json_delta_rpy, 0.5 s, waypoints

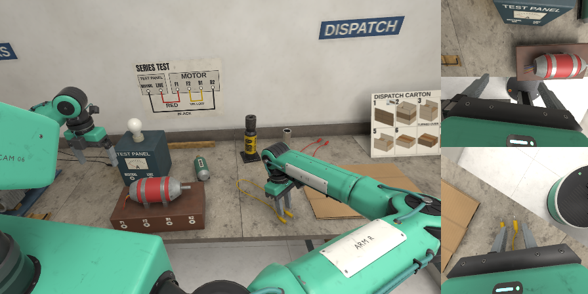R 542 -370 74, -16 -21 -96, -79 61 0, 33. L 488 245 273, 0 0 -100, 0 -100 0, 110. Base. Camera -16 -287 720, 80 18 -57, 18 -98 -6

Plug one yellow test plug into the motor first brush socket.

{"right": {"position": {"x": -0.2, "y": 2.3, "z": -58.8}, "rotation": {"roll": 0.2, "pitch": -0.5, "yaw": -2.5}}, "left": {"position": {"x": 0.1, "y": 0.2, "z": -0.1}}, "base": {"forward": -0.2, "left": 0.1, "turn_left": 0.0}}
